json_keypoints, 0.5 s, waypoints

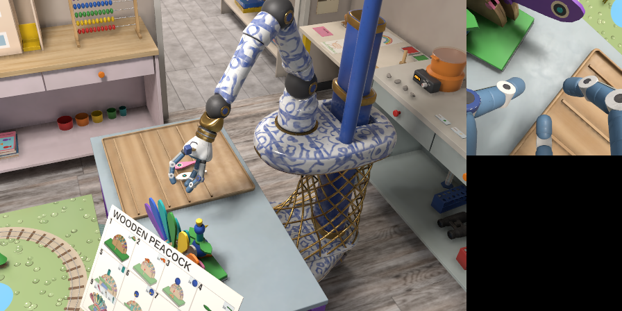R 555 233 135, 53 26 -81, 27 -95 -13, 45, tips 0 -31 147, 26 15 147, -26 15 147. Base. Camera 835 1339 1140, -29 -73 -62, -94 35 2
{"arm": {"points": [491.6, 201.4, 232.4, 545.9, 263.6, 139.5, 563.7, 201.7, 131.1], "thumb": [0.0, -30.8, 147.1], "index": [26.4, 15.1, 146.7], "middle": [-26.2, 15.0, 146.7]}, "base": [0.0, 0.0, 0.000]}

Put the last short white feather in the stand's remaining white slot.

{"arm": {"points": [514.9, 65.8, 172.5, 508.7, 98.0, 52.5, 519.8, 33.8, 52.5], "thumb": [0.0, -31.4, 147.1], "index": [26.4, 15.0, 146.8], "middle": [-27.2, 15.4, 146.7]}, "base": [-0.1, 0.0, 0.000]}
